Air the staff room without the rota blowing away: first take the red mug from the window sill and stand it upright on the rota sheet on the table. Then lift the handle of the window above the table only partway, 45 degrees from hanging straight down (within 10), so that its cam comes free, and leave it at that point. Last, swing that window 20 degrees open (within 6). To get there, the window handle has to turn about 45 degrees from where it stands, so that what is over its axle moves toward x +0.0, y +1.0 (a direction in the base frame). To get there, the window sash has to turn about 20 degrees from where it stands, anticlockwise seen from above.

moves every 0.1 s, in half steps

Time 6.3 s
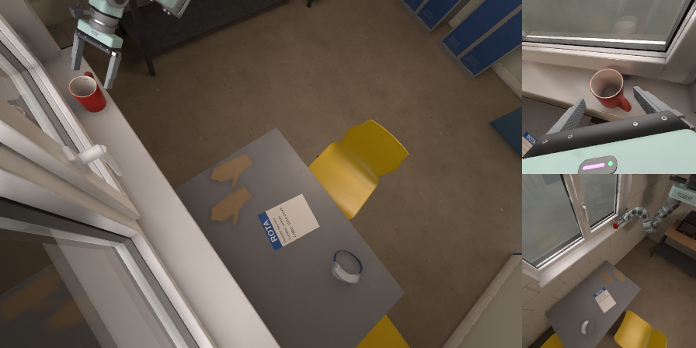C569 R407700383467572439412499547104e464679458

R468548442504502494500
R474544456
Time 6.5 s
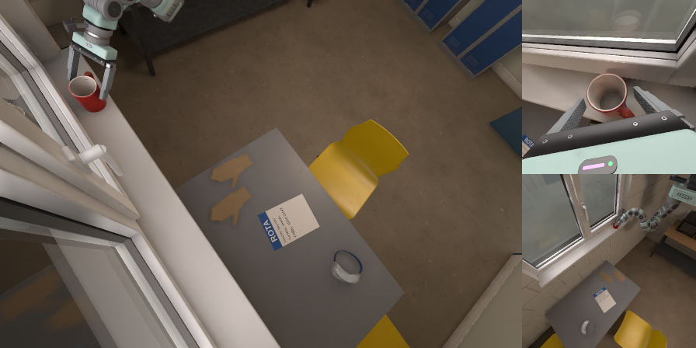C569 R403707375467574442412499548104e457683453

R486534472
R488528478
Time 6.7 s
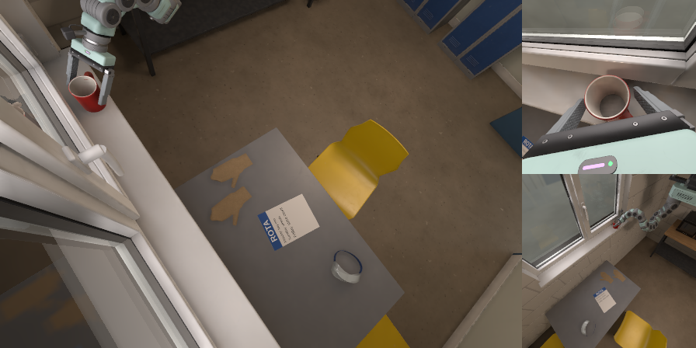C569 R402710373468574442412500548104e454685452

R490526482
R494516490
